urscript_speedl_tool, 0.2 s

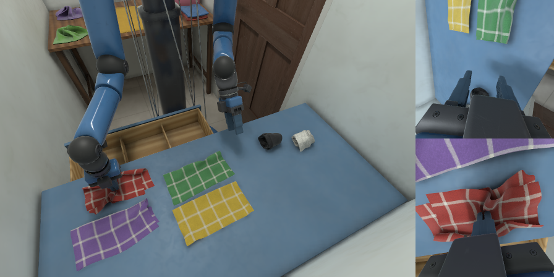R -313 678 302, 0 100 0, -92 0 -39, 2. L 117 585 494, 23 82 -52, -34 57 75, 51. Base. Camera 1444, 2 79 61, 100 -2 0

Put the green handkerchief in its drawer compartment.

speedl(in_tool([-0.002, 0.000, -0.049, 0.00, 0.00, 0.00]), a=5) # right
rq_move(255) # right
speedl(in_tool([0.000, 0.000, 0.000, 0.00, 0.00, 0.00]), a=5) # left
rq_move(117) # left
set_base([0.000, 0.000, 0.00])
